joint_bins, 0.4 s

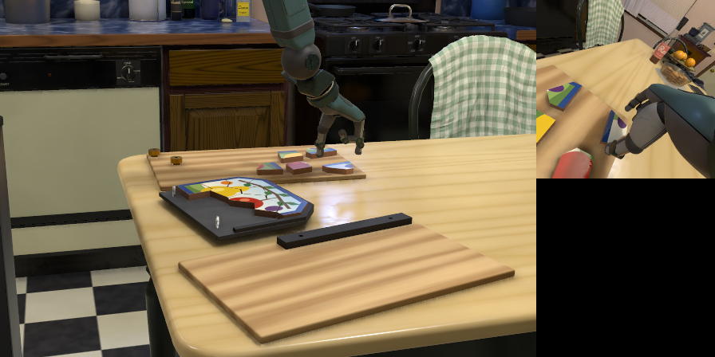R joints -33 90 69 -18 19, 574 359 804, -6 19 -98, 95 31 0, 48, tips 15 4 125, 15 90 126, 6 44 74. Torso joints 877. Base. Camera 409 -1138 1198, 1 96 -29, 100 0 2

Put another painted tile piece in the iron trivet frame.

128 142 111 132 129 126 128 128 128 128 128 128 128 128 128 128 128 128 128
